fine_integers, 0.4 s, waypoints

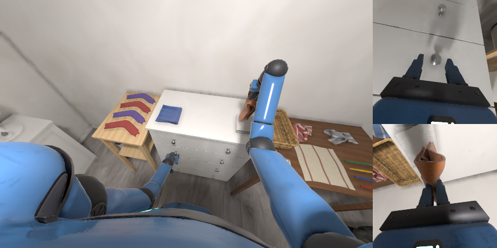R 726 -247 625, 38 -4 -92, 10 99 0, 13. L 525 201 89, 64 0 -77, -1 100 0, 55. Base. Head 11 52. Camera 105 15 1084, 61 12 -78, 20 -98 0
72644,-24658,62541,1419,27410,-325,1292,52472,20140,8901,-118,24446,-3,5546,0,0,0,2000,9003

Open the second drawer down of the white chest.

72635,-24648,62560,1383,27406,-251,700,54112,20035,6917,-113,24444,-6,5546,-6,-3,-2,2006,9004
